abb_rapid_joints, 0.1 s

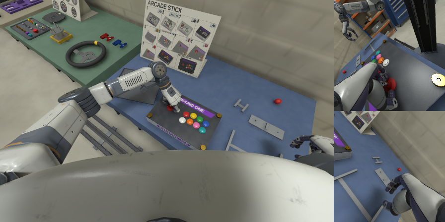R joints -46 12 74 136 66 -81 -16, 173 -509 162, 0 0 -100, 96 -28 0, 24, tips 15 27 124, 23 66 125, 6 67 125, -9 40 66, -22 40 59. L joints 58 14 -76 78 94 -80 -80, 443 -41 65, 0 0 -100, 72 69 0, 19, tips 17 -22 107, 17 -69 108, 7 -44 64, -10 -42 58, -21 -41 52. Torso joints 694. Base. Head -3 62. Camera 114 -3 647, 47 -2 -88, -5 -100 0
T_ROB_R: MoveAbsJ [-45.8,12.1,74.4,135.9,65.9,-81.4,-16.2], vmax, fine, tool0;
T_ROB_R: g_MoveTo 24.3;
T_ROB_R: Set_thumb [14.8,27.4,124.2];
T_ROB_R: Set_index [23.4,66.3,125.0];
T_ROB_R: Set_middle [5.9,67.0,124.8];
T_ROB_R: Set_ring [-9.5,40.2,65.9];
T_ROB_R: Set_little [-21.6,39.6,59.3];
T_ROB_L: MoveAbsJ [57.5,14.0,-75.6,77.9,94.3,-80.3,-79.7], vmax, fine, tool0;
T_ROB_L: g_MoveTo 19.5;
T_ROB_L: Set_thumb [17.1,-22.2,107.2];
T_ROB_L: Set_index [17.3,-69.1,108.4];
T_ROB_L: Set_middle [6.7,-44.2,64.4];
T_ROB_L: Set_ring [-10.1,-41.9,57.5];
T_ROB_L: Set_little [-21.5,-41.1,52.2];
Set_torso [694.4];
Set_base [0.0,0.0,0.0];
Set_head [-2.9,61.9];

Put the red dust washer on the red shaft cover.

T_ROB_R: g_MoveTo 24.4;
T_ROB_R: Set_thumb [14.7,26.7,124.3];
T_ROB_R: Set_index [23.4,66.2,125.0];
T_ROB_R: Set_middle [6.7,67.1,124.8];
T_ROB_R: Set_ring [-9.5,40.2,66.0];
T_ROB_R: Set_little [-21.5,39.6,59.3];
T_ROB_L: MoveAbsJ [57.5,14.0,-75.6,77.9,94.2,-80.3,-79.7], vmax, fine, tool0;
T_ROB_L: g_MoveTo 4.3;
T_ROB_L: Set_thumb [16.5,-25.3,105.7];
T_ROB_L: Set_index [18.0,-63.9,106.6];
T_ROB_L: Set_middle [6.7,-44.2,64.3];
T_ROB_L: Set_ring [-10.2,-42.1,57.3];
T_ROB_L: Set_little [-21.1,-41.2,52.2];
